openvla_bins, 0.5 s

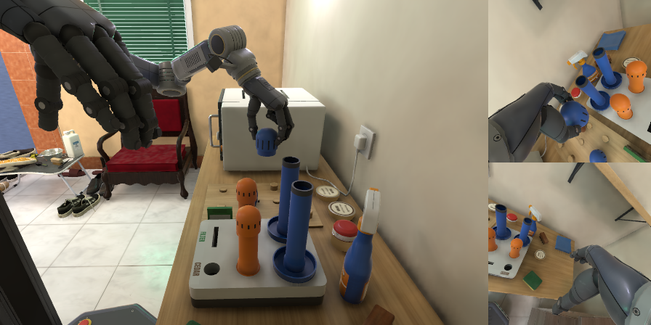R -146 -38 258, 0 90 43, 97 11 -23, 96, tips 15 -12 123, 21 106 124, 4 106 125, -13 107 122, -28 104 102. L 56 -62 631, 1 90 43, -88 -20 43, 45, tips 16 -17 124, 24 -77 126, 6 -76 125, -10 -43 56, -22 -42 51. Base. Camera 488, 0 -90 -43

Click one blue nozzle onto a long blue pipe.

128 128 128 128 128 128 255 128 128 128 128 128 128 128 128 128 128 128 128 128 128 128 160 135 64 128 135 131 79 127 133 131 128 126 130 128 126 130 128 128 128 128 128 128 128 128 128
